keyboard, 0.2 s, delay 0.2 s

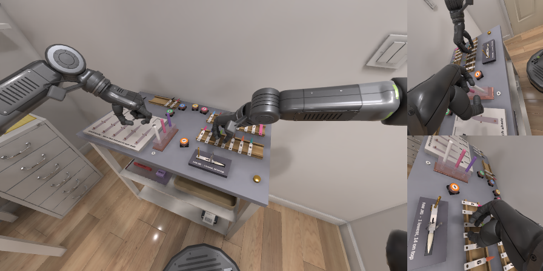R 76 380 366, -1 100 2, -65 -3 76, 17, tips 15 31 124, 24 63 126, 7 63 125, -10 40 66, -21 39 60. L -218 308 355, 5 100 0, -100 6 -8, 13, tips 17 -27 106, 18 -67 107, 7 -43 74, -9 -40 66, -21 -39 59. Base. Head -8 38. Camera 448, 1 71 71, 100 -2 0

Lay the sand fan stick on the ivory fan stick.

R> d8 f8 w12 q10
